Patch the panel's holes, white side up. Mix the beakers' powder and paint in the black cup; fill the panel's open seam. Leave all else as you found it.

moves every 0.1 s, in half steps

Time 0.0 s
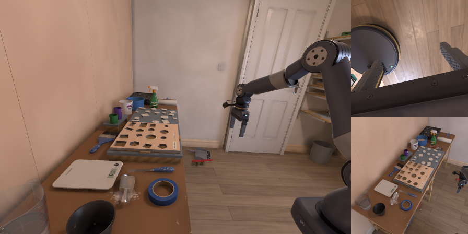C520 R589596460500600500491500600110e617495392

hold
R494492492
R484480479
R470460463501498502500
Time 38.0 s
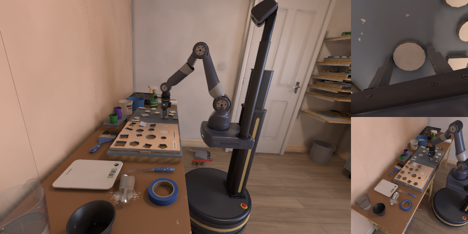C520 R483612544500600500509500600065e536489530

R500498500500500500484
hold
hold
hold
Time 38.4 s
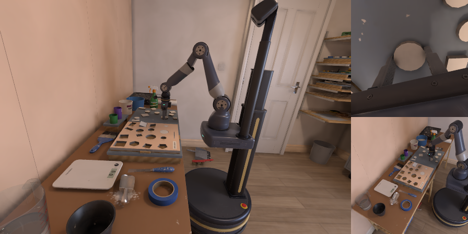C520 R483612544500600500509500600055e536489530

R503496500
R503482500500500500493
R500462497500500500504
R496446475
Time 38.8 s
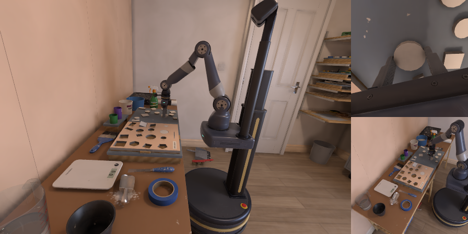C520 R483607543500600500509500600055e539488529

R493440448
R490460423500502500500
R488486407
R486498398498502501500
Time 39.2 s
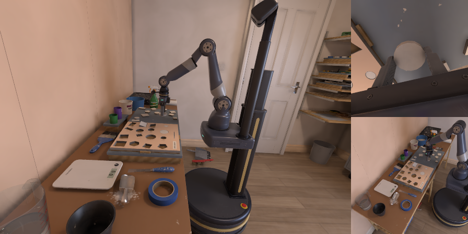C520 R480600525500600501510499600055e544485522

R485500396497504500500
R485500396
R485500396498502501500
R485498396498504501500
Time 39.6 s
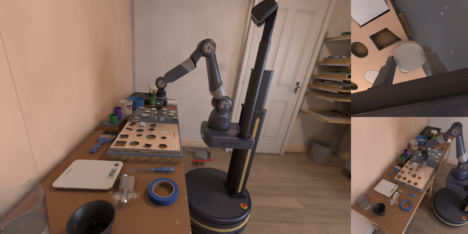C520 R476600502500600500512500599055e541486513

R484498395
R485498396
R486500398498502501500
R486500398500504500500
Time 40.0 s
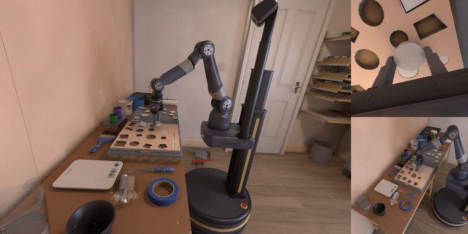C520 R473600479500600500514500599055e537489504

R486500398
R487506405497502500500
R488512417
R491514442498502501500
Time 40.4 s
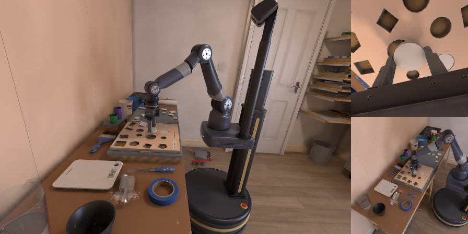C520 R470602459500600500516500599055e532495493

R495512464
R498506484
hold
hold
hold
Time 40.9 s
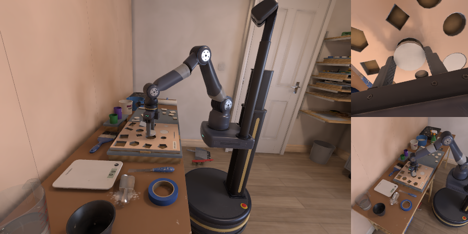C520 R469603455500600500516500599055e531497490

hold
hold
R502498503
hold
R501498504
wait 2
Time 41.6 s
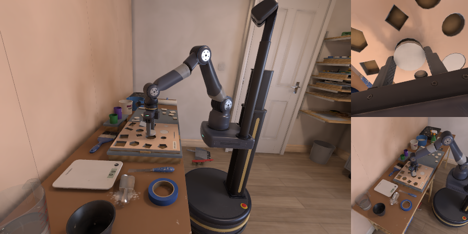C520 R469603456500600500516500599055e531497491

R504508499
R506518498
R504518499
R500512500
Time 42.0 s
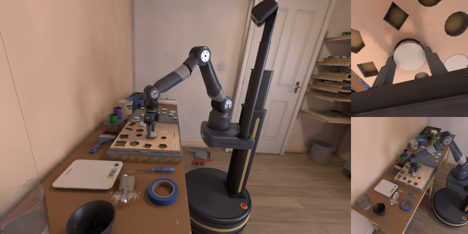C520 R470606455500600500516500599055e530498490

R501508502
R501508502
R501508502
R501506502
